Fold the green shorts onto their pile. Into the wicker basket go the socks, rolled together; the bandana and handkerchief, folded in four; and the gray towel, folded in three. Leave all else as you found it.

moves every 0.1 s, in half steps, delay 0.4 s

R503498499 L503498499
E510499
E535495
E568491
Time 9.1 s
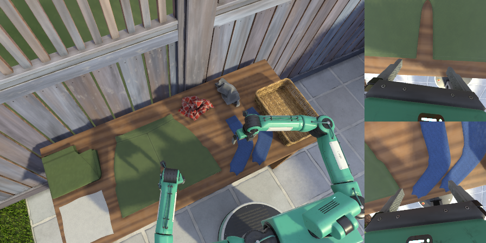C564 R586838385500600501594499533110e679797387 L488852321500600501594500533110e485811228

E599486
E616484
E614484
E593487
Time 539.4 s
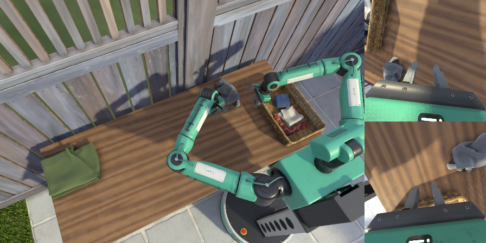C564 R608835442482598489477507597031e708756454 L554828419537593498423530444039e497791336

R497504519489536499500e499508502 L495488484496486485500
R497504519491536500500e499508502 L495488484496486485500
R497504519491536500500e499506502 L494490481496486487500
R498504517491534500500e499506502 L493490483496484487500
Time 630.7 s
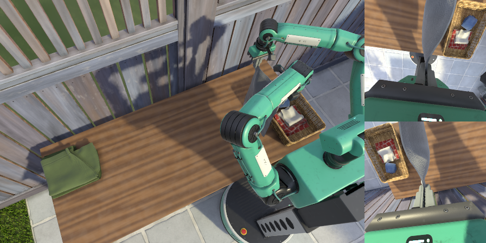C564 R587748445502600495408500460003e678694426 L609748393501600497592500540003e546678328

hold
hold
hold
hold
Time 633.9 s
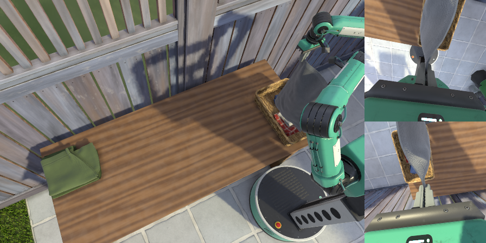C564 R644748455502600495410500456003e735694441 L669748405501600497589501545003e609678337

hold
hold
hold
hold
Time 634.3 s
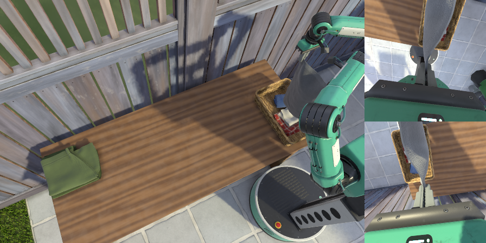C564 R644748455502600495410500456003e735694441 L669748405501600497589500545003e608678337

hold
hold
hold
hold
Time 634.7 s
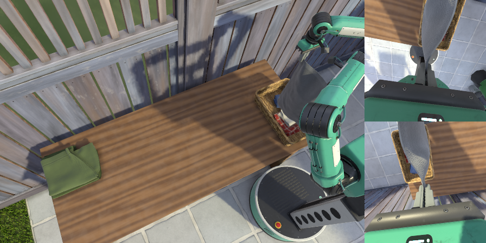C564 R644748455502600495410500456003e735694441 L669748405501600497589500545003e608678337

hold
hold
hold
hold
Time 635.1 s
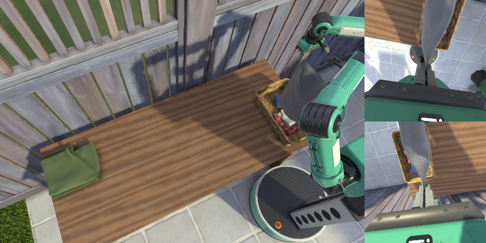C564 R644748455502600495410500456003e735694441 L669748405501600497589500545003e608678337

hold
hold
hold
hold
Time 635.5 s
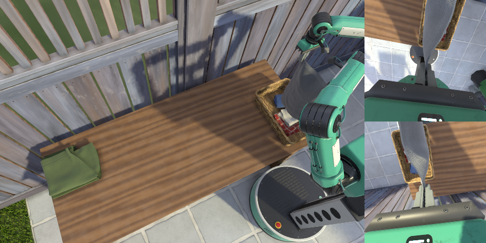C564 R644748455502600495410500456003e735694441 L669748405501600497589500545003e608678337

hold
hold
hold
hold
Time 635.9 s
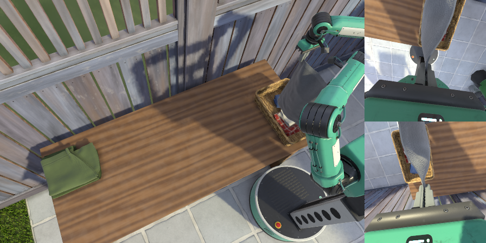C564 R644748455502600495410500456003e735694441 L669748405501600497589500545003e608678337

hold
hold
hold
hold
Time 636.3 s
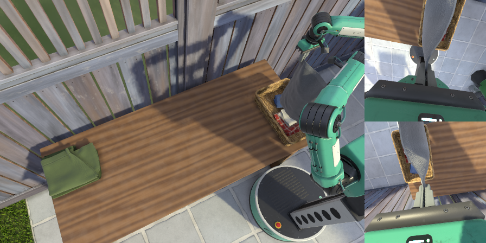C564 R644748455502600495410500456003e735694441 L669748405501600497589500545003e608678337

hold
hold
hold
hold
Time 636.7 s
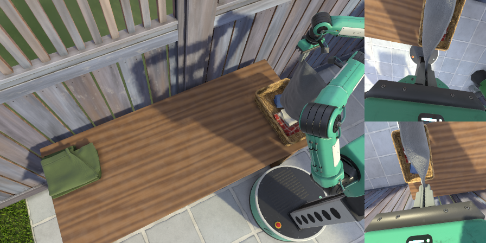C564 R644748455502600495410500456003e735694441 L669748405501600497589500545003e608678337

hold
hold
hold
hold
